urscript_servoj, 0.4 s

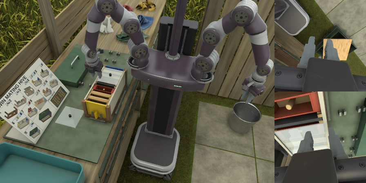R joints 62 17 15 132 -26 24 -36, 141 -423 210, -21 1 -98, -1 -100 0, 35. L joints 72 -2 25 125 -1 32 57, 138 438 270, 0 1 -100, 78 63 0, 24. Torso joints 869. Base. Camera 1061 58 1151, -67 -16 -73, -26 96 3
servoj([1.0757, 0.3043, 0.2575, 2.3089, -0.4599, 0.4149, -0.6326]) # right
rq_move(161) # right
servoj([1.2614, -0.0397, 0.4329, 2.1896, -0.0132, 0.5534, 1.0007]) # left
rq_move(190) # left
set_torso([0.869])
set_base([0.000, 0.000, 0.0000])

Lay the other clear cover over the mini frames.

servoj([0.9665, 0.5800, 0.1479, 1.9432, -0.1805, 0.5398, -0.7981]) # right
servoj([1.2609, -0.0403, 0.4330, 2.1901, -0.0146, 0.5526, 1.0024]) # left
set_base([0.000, 0.000, 0.0004])
